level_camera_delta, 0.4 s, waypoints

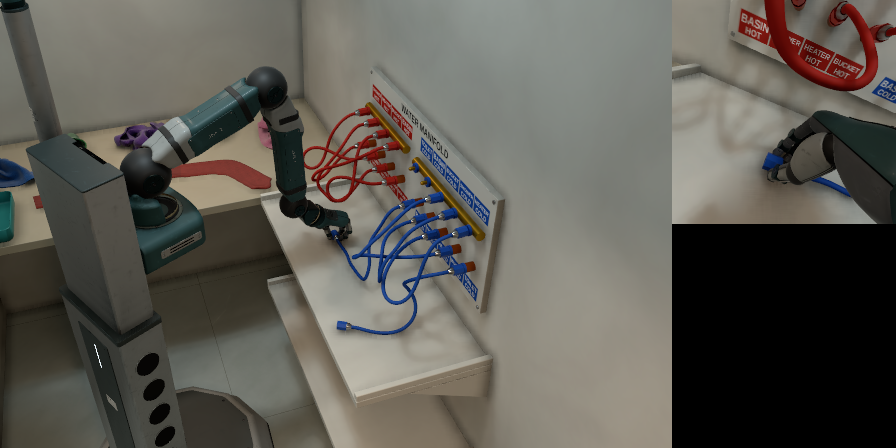R -4 1245 1640, 2 94 34, 98 -8 17, 15, tips 13 29 127, 22 60 127, 3 59 128. Base. Camera 2046, 0 59 81, 100 0 0

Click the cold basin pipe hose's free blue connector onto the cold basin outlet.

R498469458515520499485t500530490i499487496m501485494 B500500500
